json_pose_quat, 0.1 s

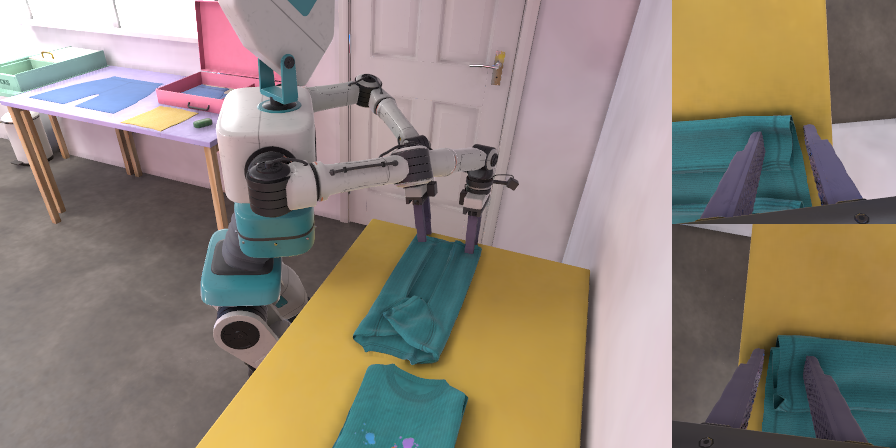R 580 -12 19, -1 -12 -99, -52 -85 11, 43. L 461 54 21, 13 -19 -97, 51 85 -10, 42. Base. Camera 106 -1090 811, 7 84 -54, 100 -9 -1
{"right": {"position": [0.580, -0.012, 0.019], "rotation": [0.058, 0.962, -0.267, 0.011], "gripper": 0.043}, "left": {"position": [0.461, 0.054, 0.021], "rotation": [0.086, 0.260, 0.959, -0.077], "gripper": 0.042}, "base": [0.000, 0.000, 0.000]}

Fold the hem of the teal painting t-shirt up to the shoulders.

{"right": {"position": [0.579, -0.012, 0.014]}, "left": {"position": [0.461, 0.054, 0.017], "rotation": [0.087, 0.261, 0.958, -0.077]}}
